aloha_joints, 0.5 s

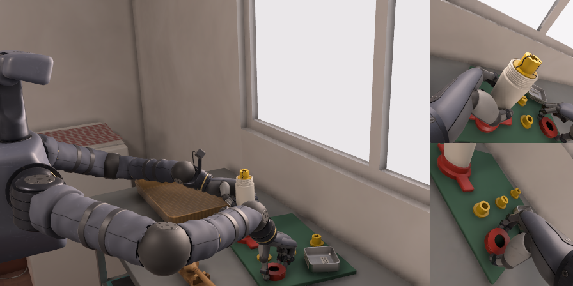R joints 82 60 -95 93 75 -43 17, 602 -298 29, 0 0 -100, 93 38 0, 53, tips 15 11 124, 24 79 126, 7 79 126, -10 43 56, -22 42 50. L joints 62 23 -71 91 28 -38 111, 640 -87 116, 15 -85 -50, -99 -17 0, 44, tips 16 -15 124, 24 -72 125, 7 -75 125, -10 -43 56, -22 -42 51. Torso joints 665. Base. Camera 12 -1266 725, 39 87 -29, 90 -43 -5
[1.074, 0.394, -1.241, 1.586, 0.482, -0.661, 1.929, 0.46, 0.016, -0.015, 0.124, 0.024, -0.072, 0.125, 0.007, -0.075, 0.125, -0.010, -0.043, 0.056, -0.022, -0.042, 0.051, 1.433, 1.052, -1.660, 1.628, 1.310, -0.742, 0.292, 0.55, 0.015, 0.011, 0.124, 0.024, 0.079, 0.126, 0.007, 0.079, 0.126, -0.010, 0.043, 0.056, -0.022, 0.042, 0.050, 0.665, 0.000, 0.000, 0.000]

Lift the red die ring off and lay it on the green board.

[1.071, 0.393, -1.243, 1.578, 0.484, -0.655, 1.928, 0.30, 0.019, -0.061, 0.106, 0.021, -0.050, 0.118, 0.006, -0.053, 0.119, -0.010, -0.043, 0.055, -0.022, -0.042, 0.051, 1.455, 1.058, -1.646, 1.637, 1.329, -0.776, 0.283, 0.64, 0.015, 0.006, 0.124, 0.024, 0.084, 0.126, 0.006, 0.084, 0.126, -0.010, 0.043, 0.056, -0.021, 0.041, 0.051, 0.665, 0.000, 0.000, 0.001]
